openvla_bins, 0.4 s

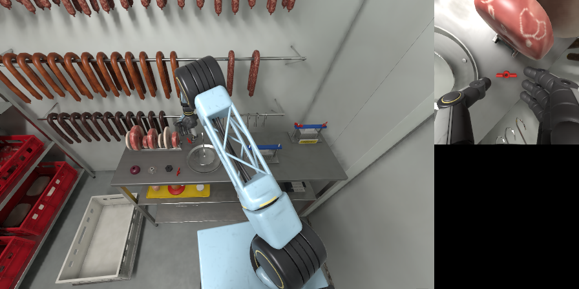R -181 -58 1107, -8 70 71, -59 -61 53, 64, tips 0 -45 176, 30 43 178, 0 43 178, -30 43 178. Camera 856, 0 -65 -76

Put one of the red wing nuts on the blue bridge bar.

124 144 141 128 128 128 97 128 131 128 128 126 128 128 126 128 128 126 128
